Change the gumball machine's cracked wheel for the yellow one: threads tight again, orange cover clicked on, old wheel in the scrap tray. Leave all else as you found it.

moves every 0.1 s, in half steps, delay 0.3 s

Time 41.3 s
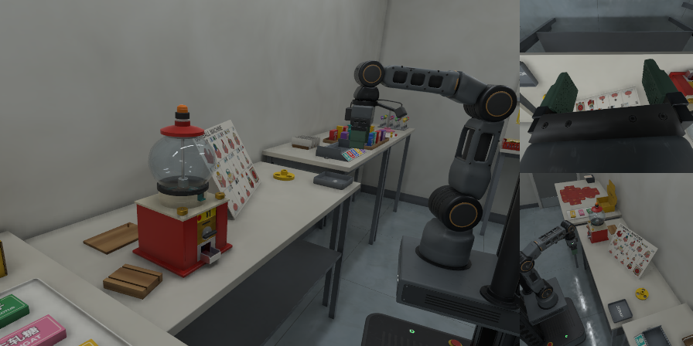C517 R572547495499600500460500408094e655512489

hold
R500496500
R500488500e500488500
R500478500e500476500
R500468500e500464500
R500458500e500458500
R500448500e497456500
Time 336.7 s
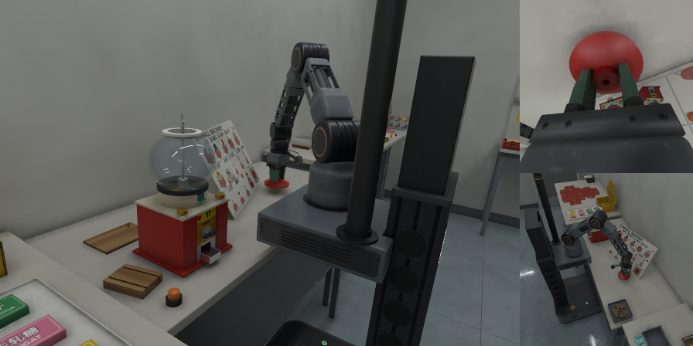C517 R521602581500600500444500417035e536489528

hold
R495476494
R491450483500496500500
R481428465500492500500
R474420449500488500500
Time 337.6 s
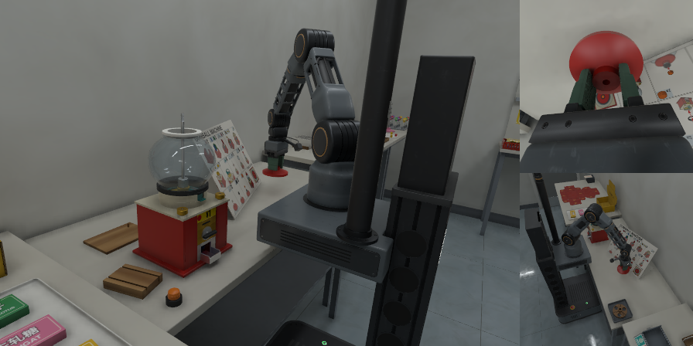C517 R517588575500600500449500414035e536479517

R459430420499484502500
R457430418497484500500
R456432417498484499500
R454434416500484500500
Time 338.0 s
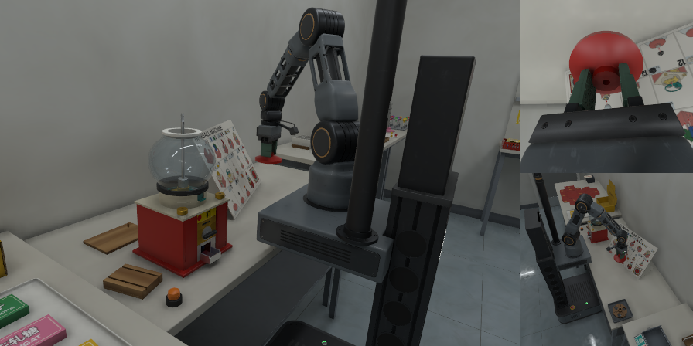C517 R509572559500600501459501409035e538469499

R456436417499484502500
R454436416497484500500
R452438415498484499500
R452440415500484500500
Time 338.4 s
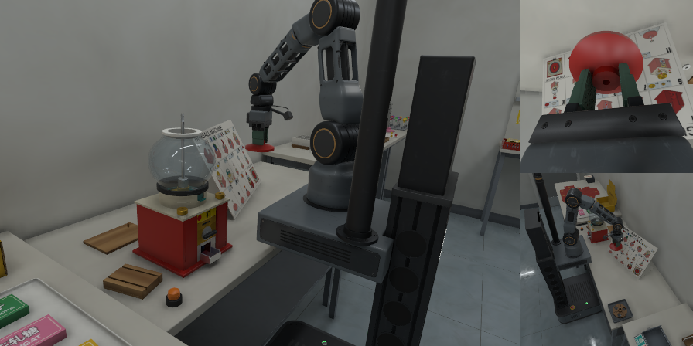C517 R500558541500600501470501405035e543464483

R454440413499484502500
R452440412499484502500
R450442411498484499500
R450444411498484499500
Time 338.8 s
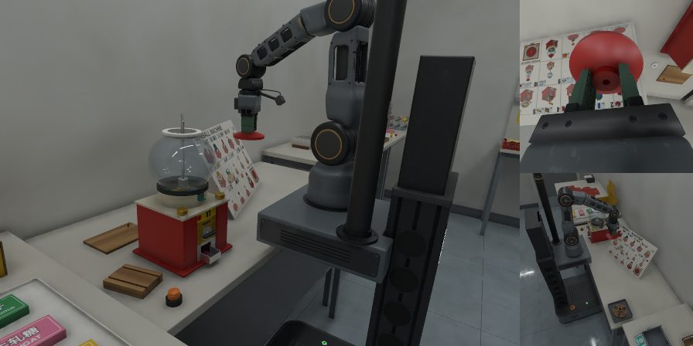C517 R490545523500600501481501402035e550463473

R450446411499486502500
R449448409499486502500
R450450408500484500500
R449452407498484499500
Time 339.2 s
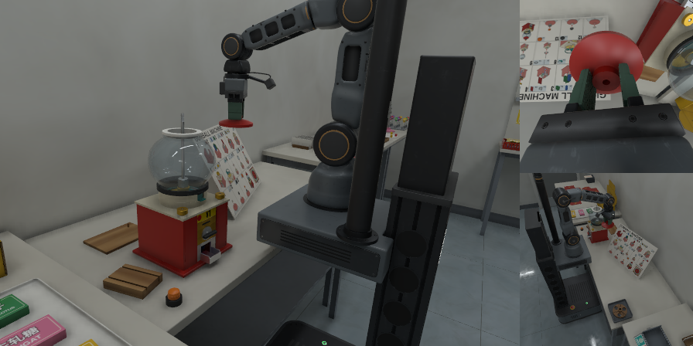C517 R480532505501600500493501400035e555463471

R449454407497484500500
R447458405499484502500
R447462403500484500500
R447470403500486500500
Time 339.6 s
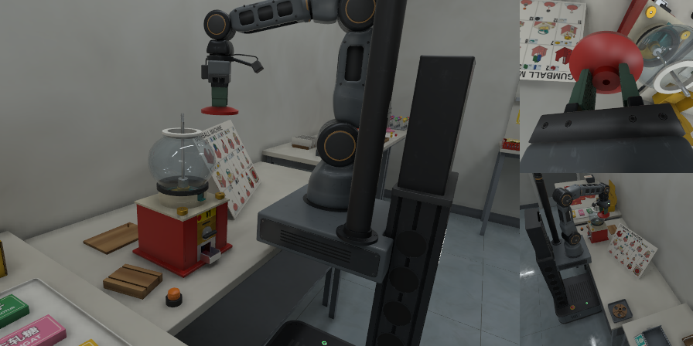C517 R470522485500600501504501400035e553463472

R449488409499488502500
R457504421499492502500
R472522448
R486532476
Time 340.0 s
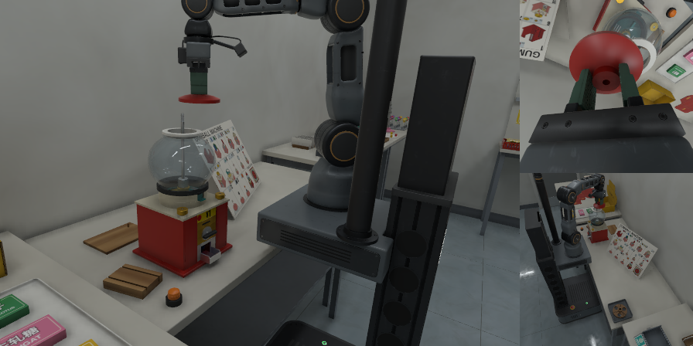C517 R459514465500600501515501401035e543464472

R495524494
hold
hold
hold
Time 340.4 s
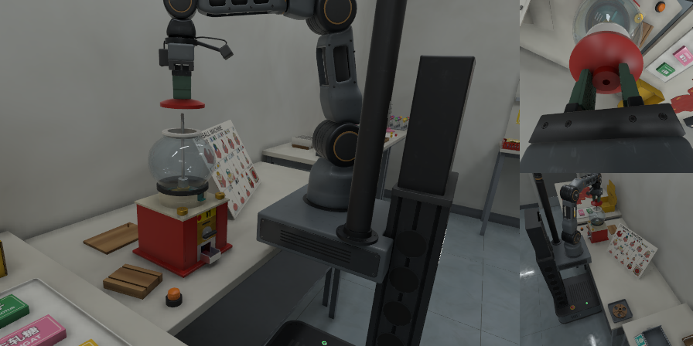C517 R453517454500600500518500402035e536465469

R499500502
R499504502
R500508500
R500510500
R500512500
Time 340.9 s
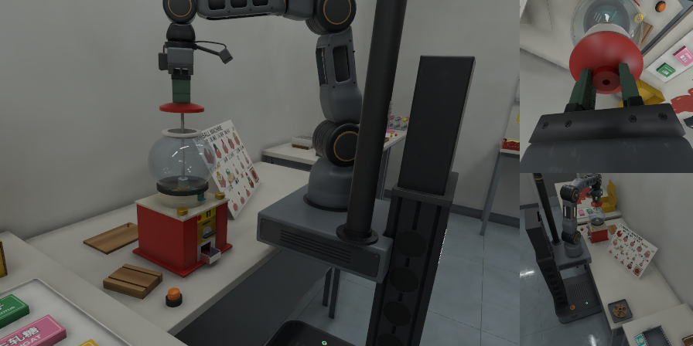C517 R453519454500600500518500402035e536465469

R500514500
hold
hold
hold
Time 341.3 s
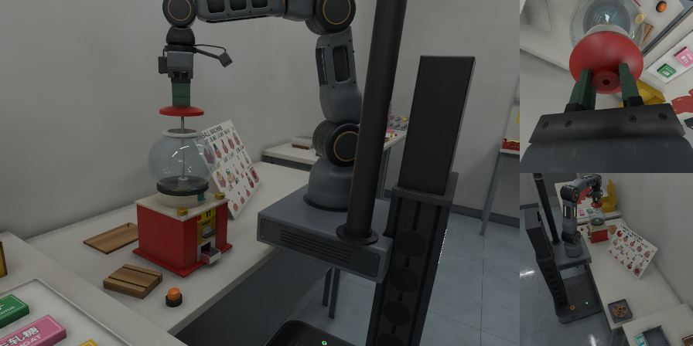C517 R453521454500600500518500402035e536465469

R500518500
R500538500
R500540500
R500530500
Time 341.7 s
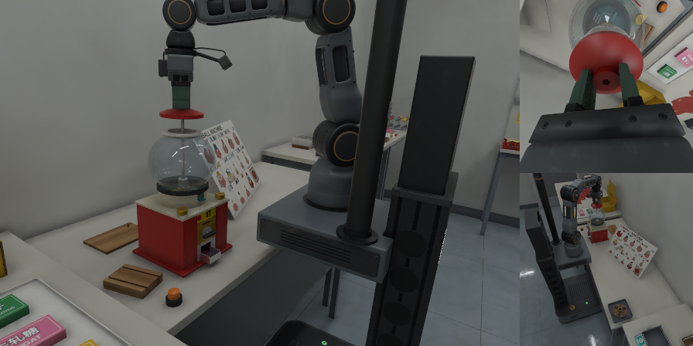C517 R453522454500600500518500402035e536465469

R500518500
R500508500
R500508500
R500512500
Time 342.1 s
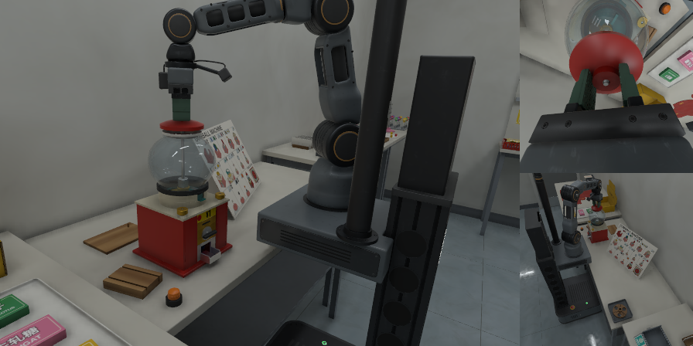C517 R453529454500600500518500402035e535465469

R500510500
hold
hold
R500502500501500498515
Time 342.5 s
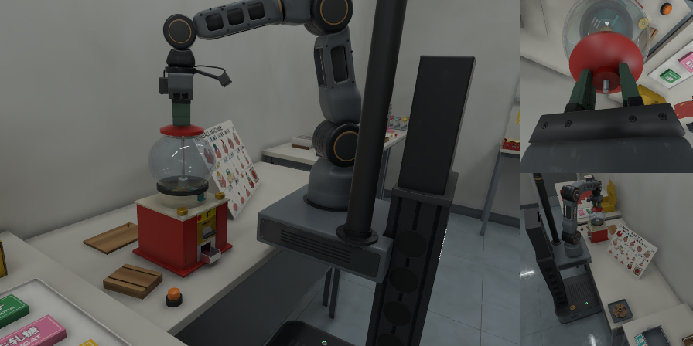C517 R453532454500600500518500402035e534465469

hold
hold
hold
hold
R500500500
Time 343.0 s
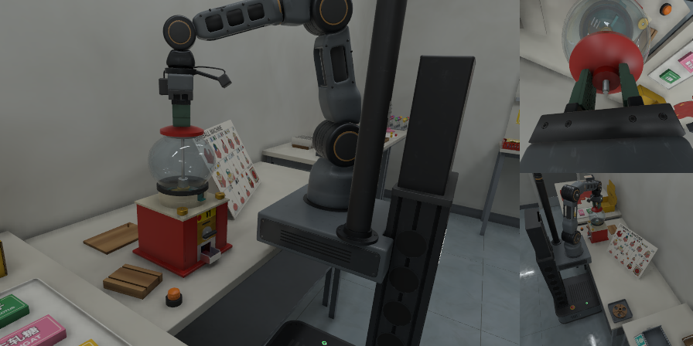C517 R453532454500600500518500402036e534465469

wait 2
R500476500
R499450502500500500492
R495436506
R491438515
